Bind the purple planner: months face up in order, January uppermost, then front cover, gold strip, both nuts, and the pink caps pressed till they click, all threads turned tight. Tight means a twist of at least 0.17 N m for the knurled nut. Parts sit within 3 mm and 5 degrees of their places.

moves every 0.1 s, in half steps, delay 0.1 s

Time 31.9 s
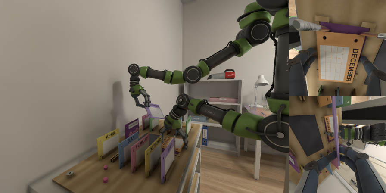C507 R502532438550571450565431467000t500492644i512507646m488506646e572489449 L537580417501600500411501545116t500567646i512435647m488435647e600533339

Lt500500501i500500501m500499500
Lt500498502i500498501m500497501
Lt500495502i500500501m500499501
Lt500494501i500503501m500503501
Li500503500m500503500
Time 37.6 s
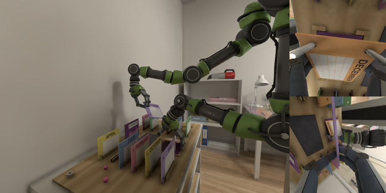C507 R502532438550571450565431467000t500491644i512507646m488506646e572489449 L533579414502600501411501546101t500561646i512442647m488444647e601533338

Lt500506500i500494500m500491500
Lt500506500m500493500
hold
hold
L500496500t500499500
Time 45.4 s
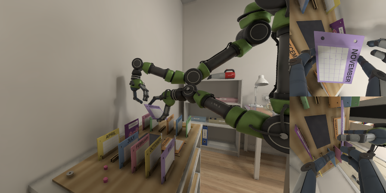C507 R499525447533580450576446463013t500484645i512515647m488514646e574492452 L516541437439572533455434560099t500558646i512441647m488441647e602533336

R551532540505506540500 L537514457485484458500
R550532541505506540500 L537514457485482458500
R549534539505506540500 L536514455485482458500
R549534539505508540500 L536514455486482460500
R551534538502508539500 L536516455486482460500
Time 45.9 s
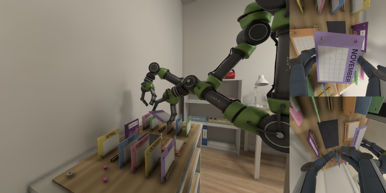C507 R508532456505588453586473458014t500484645i512515647m488515647e594513454 L524544427460590518431458559099t500558646i512441647m488441647e601533338

R548534537504506538500 L535518456485484458500
R544530533504506533500 L533532456485484458500
R537524527504504529500 L527546459485484458500
R524516518502504519500 L524556465486484465500
R513508509501502511500 L517556470488486470500
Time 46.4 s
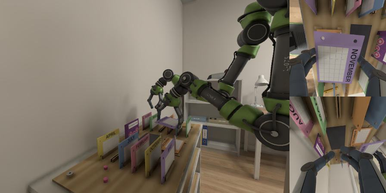C507 R517539463480587456588497453014t500484645i512515647m488515647e615525452 L532552418488599505416488552099t500558646i512441647m488441647e599534341

L511540482493492479500
L506524489
R502500499 L503508497498498496500
L503502497
hold
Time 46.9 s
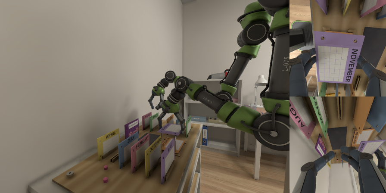C507 R517540464477587456588499453014t500484645i512515647m488515647e619527451 L533559415500600500412500548099t500558646i512441647m488441647e598534342

L502498499500500500500
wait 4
R501498497
hold
hold
hold
L501502497503500501500
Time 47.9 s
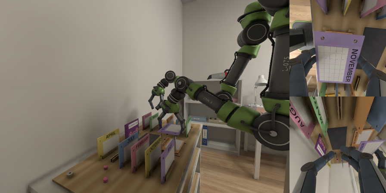C507 R517540464477587456588499453014t500484645i512515647m488515647e619527451 L533559415500600500412500548099t500558646i512441647m488441647e598534342

L501504497504500500500
L501510497
L499516498
L499536498
L502556499
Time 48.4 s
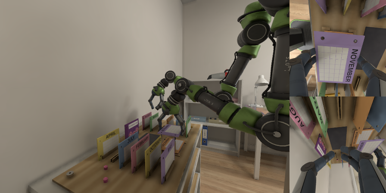C507 R517540464477587456588499453014t500484645i512515647m488515647e619527451 L533561414500600502412499548099t500558646i512441647m488441647e599534341

L502578499
L504586498
L502576499
L502558499t500487501i500511501m500510501
L502532499t500496501i500504501m500503501
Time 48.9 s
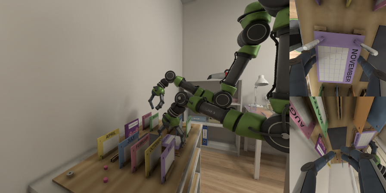C507 R517540464477587456588499453014t500484645i512515647m488515647e619527451 L533577414500600501412499548099t500558646i512441647m488441647e601533338

Lt500501500i500499500m500499500
Lt500502500i500498500m500498500
Lt500503500i500497500m500497500
Lt500504500i500495500m500496500
Lt500507500i500493500m500493500
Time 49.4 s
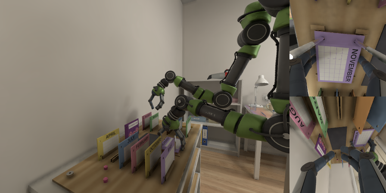C507 R517540464477587456588499453014t500484645i512515647m488515647e619527451 L533579414500600502412499548105t500561646i512440647m488438647e602533337

Li500492500m500496500
Li500492499
hold
L502496499i500497499m500500499
L502484499i500500499
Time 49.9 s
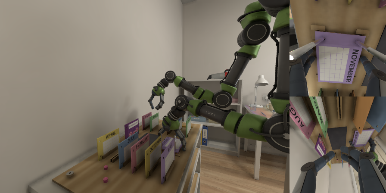C507 R517540464477587456588499453014t500484645i512515647m488515647e619527451 L533580414500600502412499548119t500568646i512430647m488433647e602533337

R501498497 L500464500i500503500m500500499
R502500486 L497432499500496504500
R501500469 L493402499502492508500
R502502437 L485380496502486514500
R501504411 L477370493504480518500i500501500
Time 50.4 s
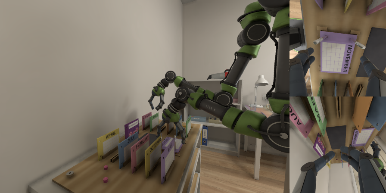C507 R517540461477587456588499453014t500484645i512515647m488515647e619527451 L532567414497600502411497545118t500568646i512433646m488434646e601533338

R501504387501500502500 L468370482504474523500
R501506377 L460380466504472523500
R500506370 L449402437502472523500
R500508370 L441426415502474523500
R500506370 L435448398502474523500
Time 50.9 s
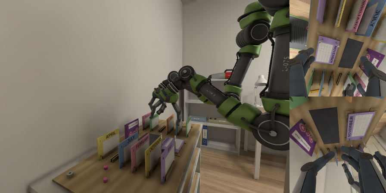C507 R517541437477587456588500452014t500484645i512515647m488515647e623529443 L523542407481598503406481528117t500568646i512434646m488434646e598534342

R502506369 L432460390504474523500
R502506369 L433464388504476523500
R502508369 L432466386501476522500
R502516374 L433466388501476522500
R501526378 L431466388501476522500
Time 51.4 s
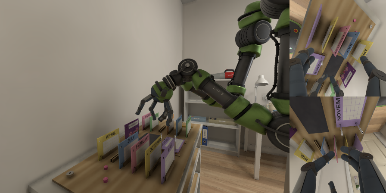C507 R517543409476587456588500452014t500484645i512515647m488515647e624529436 L508533383465594500407465509117t500568646i512434646m488434646e603533338

R501534396 L433468388502476523500
R501536416 L434468389502476523500
R501528445 L442470401503478521500
R504516470 L450474420501482517500
L466482445501488511500
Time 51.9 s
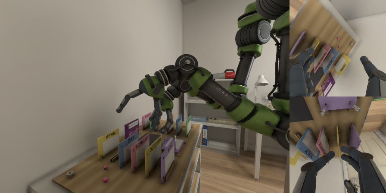C507 R516550389477587456588500452014t500484645i512515647m488515647e623529430 L493527360452587496413452493117t500568646i512434646m488434646e604533339

R504500498 L482490471
L495494489
hold
hold
hold
hold
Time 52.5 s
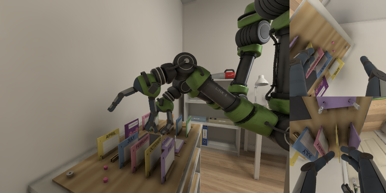C507 R517550388476587456588500453014t500484645i512515647m488515647e623529430 L490525354449586494415449489117t500568646i512434646m488434646e603533340

hold
hold
hold
R503498503
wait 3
R501508497
R498520495
R496540491
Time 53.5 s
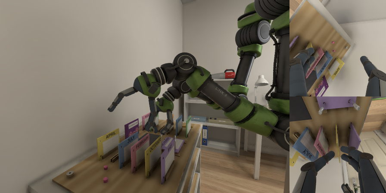C507 R517551389476587456588500453014t500484645i512515647m488515647e623529430 L490525354449586494415449489117t500568646i512434646m488434646e603533340

R494552487t500503501i500496500m500495500
R497550488t500504501i500495500m500494500
R498538490t500505500i500495500m500494500
R500522496t500506500i500494500m500494500
Rt500506500i500495500m500494500
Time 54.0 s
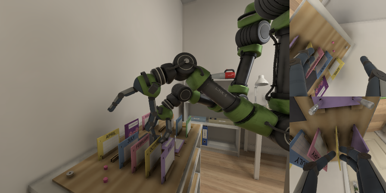C507 R515560386477587456588500453006t500487646i512511647m488510647e624529430 L490525354449586494415449489117t500568646i512434646m488434646e603533340

Rt500506500i500494500
Rt500504498i500497499m500496498
Rt500510494i500492496m500491495
R502498499t500516490i500488493m500486492
R500486500t500517491
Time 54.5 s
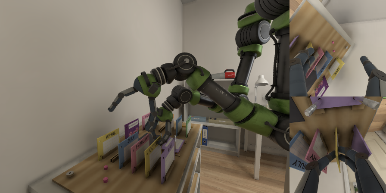C507 R515561386477587456588500453000t500491645i512507647m488507647e624529430 L490525354449586494415449489117t500568646i512434646m488434646e603533340

R501468502i500488494m500486494
R501436506497500499500
R501410513495500494500 L503498503
R501388522489500490500 L511500515499504503500
R502382534484500483500 L519500531498510505500
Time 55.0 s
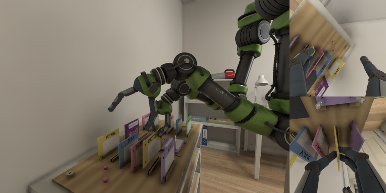C507 R515551387478586455588497452000t500492645i512507646m488507647e622528429 L490525355449586494415449490117t500568646i512434646m488434646e603533340

R502394556478500477500 L534500564498518510500
R504412580474500472500 L546500591497528512500
R504450604471500469500 L558502612498534514500
R504482619471500469500 L562502621498538514500
R504506628471500469500 L565502627498538514500
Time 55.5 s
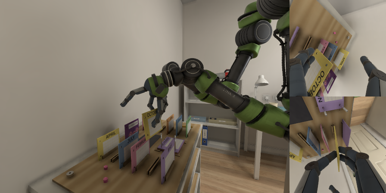C507 R515532402493580440585473455000t500492645i512507646m488507647e610524433 L497526371442581501419442505117t500568646i512434646m488434646e610533336

R503516631471500469500 L563502627496538515500
R503520631470500468500 L563504627496538515500
R503522631470500468500 L562504626497540517500
R502522629471500469500 L562504626499540516500
R503522626471500471500 L561506624498540514500
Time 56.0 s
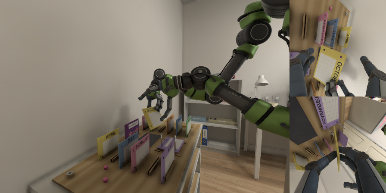C507 R516536429510563423575445464000t500492645i512507646m488507647e604520447 L510526399435575516431434529117t500568646i512434646m488434646e612531327

R503518613475500474500 L550520624498538514500
R504514595478500477500 L536538622498536514500
R502510563486500484500 L516552607499532512500
R502506534 L503554584500526509500
R503502512498500496500 L497542552500516504500
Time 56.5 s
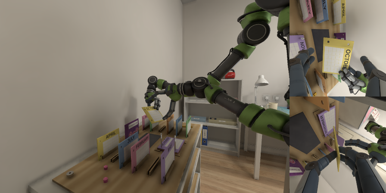C507 R516539450520547414564427475000t500492645i512507646m488507647e596513461 L518533425434568531448428546117t500568646i512434646m488434646e607532327

L497524528499510503500
Rm500485493 L501508511501504502500
L501502502
hold
hold
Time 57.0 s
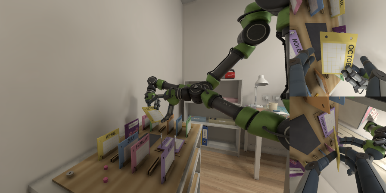C507 R516539451520547414563426475000t500492645i512507646m488507647e595512462 L518537430435567535452427549117t500568646i512434646m488434646e606532329

hold
hold
hold
R502498499
hold
R501498497
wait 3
L497504503501500497500
L490510507
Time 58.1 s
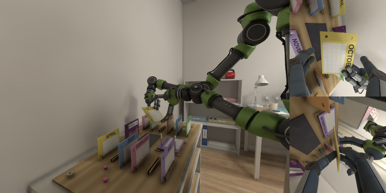C507 R516539451520547414563427475000t500492645i512507646m488507647e595512462 L518537430435567535452427549117t500568646i512434646m488434646e606532329

L482518513502498495500
L476524515502496495500
L476524515
L481520511
L489512505502500499500
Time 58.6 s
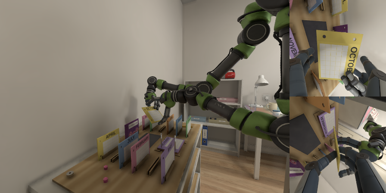C507 R516539451520547414563427475000t500492645i512507646m488507647e595512462 L513542433436569535449428548117t500568646i512434646m488434646e604533333

hold
L502500499
Lt500497499i500505500m500505500
Lt500489499i500512500m500513500
Lt500489500i500512500
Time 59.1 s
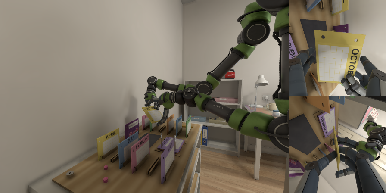C507 R516539451520547414563427475000t500492645i512507646m488507647e595512462 L512543433437569535449428547112t500566646i512436647m488436646e603533334

Lt500498500i500502500m500502500
Lt500494501i500503501m500504501
Lt500486502i500509502m500510502
Rt500511495i500491496m500488494 Lt500481502i500514502m500515502
R501498502t500504498i500497499m500496498
R500496504t500499500i500501500m500501500 Lt500481501i500516501m500517501
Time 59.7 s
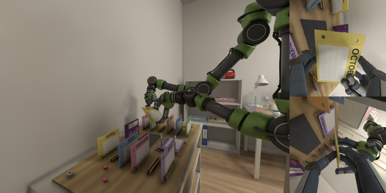C507 R516539451520547414563427475000t500491645i512508646m488507647e595512462 L512543434437569535449428547099t500559646i512442647m488442647e603533334

R500492509505500502500t500498500i500502500m500502500
R498486519511498504500t500497500i500503500m500503500
R495476533520494506500t500496500i500504500m500504500 L506500495498500496500
R494472545530492508500t500494500i500506500m500507500 L513502490496498491500
R503478545537490509500t500496500 L522504481491496480500
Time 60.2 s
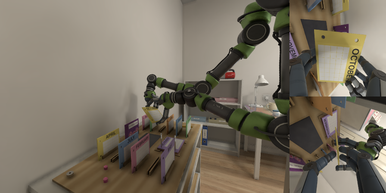C507 R515537455521553418565430471007t500487645i512512647m488511647e594511463 L513543433437570535448429547099t500559646i512443647m488442647e603533334

R516490539541490512500i500503500 L531508472487492471500
R528502531543490511500m500501499 L538510467483492464500
R534508526543488511500 L543512465482492460500
R537512523543488511500 L545512464481492458500
R541514518543488511500 L544514462481490458500
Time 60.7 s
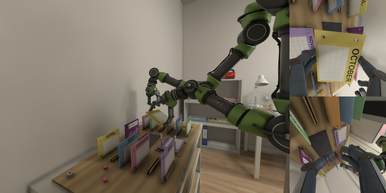C507 R519537464521577440573447457014t500484645i512515647m488515646e596513461 L520546427454585524431448551099t500559646i512443647m488442647e603533335

R553514506543488511500 L542514463481490458500
R567512492543490511500 L542516463481490458500
R583512466543490511500 L541524464481492458500
R597514447543490511500 L537534465481492458500
R608514433542488509500 L531544471483492462500
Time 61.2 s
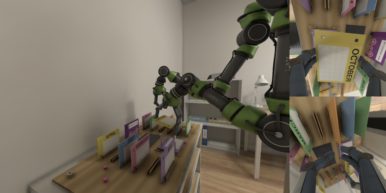C507 R532540463517594469581469450014t500484645i512515647m488515646e608522452 L529550419482598509416480550099t500559646i512443647m488442647e600533339

R612516427540488510500 L524548476486492469500
R613520424540490510500 L515536484490494478500
R606528425540490510500 L507522492
R591536434535490508500
R569542449529492506500 L504502498
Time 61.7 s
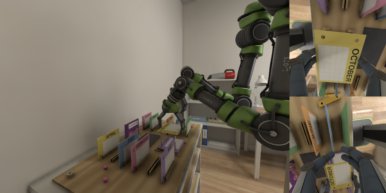C507 R555545448510600500586492450014t500484645i512515647m488515646e636532439 L533558415500600500412500548099t500559646i512443647m488442647e598534342

R544536467520494504500 L502500499500500500500
R522524481
R509510491
R503504497500500500500
hold
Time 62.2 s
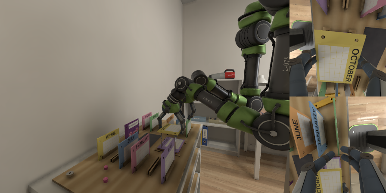C507 R562551443507599512588500453014t500484645i512515647m488515646e651534439 L533559415500600500412500547099t500559646i512443647m488442647e598534342

hold
hold
R502510499 L503500501503500501500
R502524499 L503504501504498500500
R502546499 L504510500
R502558499t500503500i500496500m500497500 L504518498
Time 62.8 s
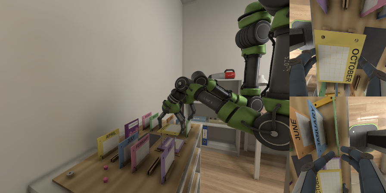C507 R563552443507599512588500453014t500484645i512515647m488515646e652534439 L534559415500600501412500547099t500559646i512443647m488442647e598534342

R503558501t500504500i500495500m500496500 L502534499
R503546501t500504500i500495500 L502552499
R503526501t500504500i500495500m500496500 L502574499
Rt500504500i500495500m500496500 L504584498t500481500i500512500m500517500
Rt500504500i500495500m500496500 L504576498
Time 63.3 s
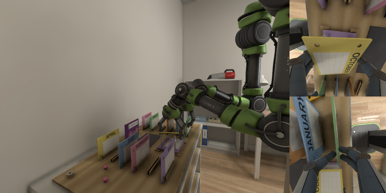C507 R563563443507599512588499453006t500488645i512510647m488511646e656533439 L534567415500600502412499547093t500556646i512448647m488445647e600533339

Rt500502500i500498500m500496500 L503560497t500486501i500507501m500511501
Rt500499500i500500499m500496500 L501534497t500497501i500503501m500501501
Rt500504498i500496498m500498499 Lt500503501i500500501m500497501
Rt500510495i500491496m500494497 Lt500504501i500499501m500496501
R499500498t500517492i500487495m500490495 L500512496t500504501i500498501m500496501
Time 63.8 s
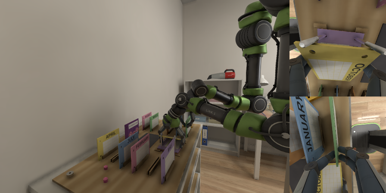C507 R563563443507599512588500453001t500489646i512508647m488508647e656533440 L534577415500600502412499547093t500556646i512446646m488446646e601533338

Rt500517492i500486494m500489494 Lt500503500i500498501m500496500
Lt500508500i500490500m500490500
Rt500515493m500489495 Lt500509500i500489500m500492500
Lt500506500i500492500
Lt500501500i500498500
